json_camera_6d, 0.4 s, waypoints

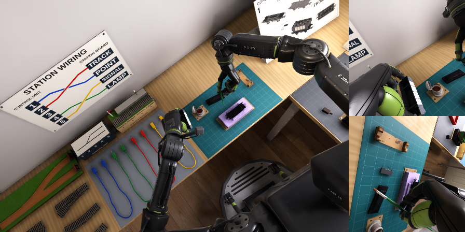R 198 -104 1042, -38 75 54, 93 31 22, 2, tips 15 39 124, 23 56 125, 6 55 125, -10 43 56, -22 42 51. L 36 16 987, 37 4 93, 41 89 -20, 58, tips 14 4 124, 15 -93 127, 7 -45 63, -10 -43 56, -22 -42 51. Base. Camera 1825, -16 -33 -93
{"right": {"position": [0.198, -0.104, 1.042], "rotation": [-0.004, -0.582, 0.813, 0.926, 0.306, 0.224], "gripper": 0.002, "thumb": [0.015, 0.039, 0.124], "index": [0.023, 0.056, 0.125], "middle": [0.006, 0.055, 0.125], "ring": [-0.010, 0.043, 0.056], "little": [-0.022, 0.042, 0.051]}, "left": {"position": [0.036, 0.016, 0.987], "rotation": [0.833, -0.452, -0.319, 0.407, 0.891, -0.200], "gripper": 0.058, "thumb": [0.014, 0.004, 0.124], "index": [0.015, -0.093, 0.127], "middle": [0.007, -0.045, 0.063], "ring": [-0.010, -0.043, 0.056], "little": [-0.022, -0.042, 0.051]}, "base": [0.000, 0.000, 0.000]}

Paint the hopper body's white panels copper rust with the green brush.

{"right": {"position": [0.167, -0.078, 1.027], "rotation": [0.090, -0.409, 0.908, 0.810, 0.561, 0.173], "gripper": 0.000, "thumb": [0.016, 0.049, 0.121], "index": [0.022, 0.051, 0.123], "middle": [0.006, 0.050, 0.123], "ring": [-0.010, 0.043, 0.055], "little": [-0.022, 0.042, 0.051]}, "left": {"position": [0.035, 0.016, 0.987], "rotation": [0.833, -0.452, -0.319, 0.407, 0.891, -0.201], "gripper": 0.044, "thumb": [0.015, -0.007, 0.126], "index": [0.015, -0.085, 0.128], "middle": [0.007, -0.045, 0.063], "ring": [-0.010, -0.041, 0.057], "little": [-0.022, -0.042, 0.051]}, "base": [0.000, 0.000, 0.000]}
